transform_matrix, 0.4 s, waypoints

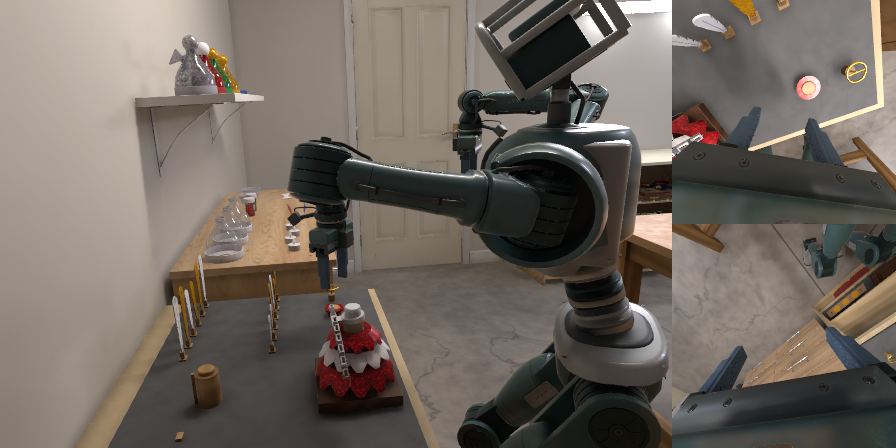R 248 -397 1068, 0 0 -100, 0 100 0, 110. L 454 71 924, 0 -1 -100, -10 -99 1, 62. Base. Camera 25 931 1306, 42 -87 -26, -90 -42 -5
right matrix: -1.000 0.001 0.001 0.248 0.001 1.000 -0.001 -0.397 -0.001 -0.001 -1.000 1.068; gripper: 0.110
left matrix: 0.995 -0.104 0.003 0.454 -0.104 -0.995 -0.005 0.071 0.003 0.005 -1.000 0.924; gripper: 0.062
base: 0.000 0.000 0.000

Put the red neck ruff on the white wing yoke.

right matrix: -1.000 0.001 0.001 0.248 0.001 1.000 0.000 -0.397 -0.001 0.000 -1.000 1.068
left matrix: 0.984 0.179 0.009 0.481 0.179 -0.984 -0.004 0.028 0.008 0.006 -1.000 0.861
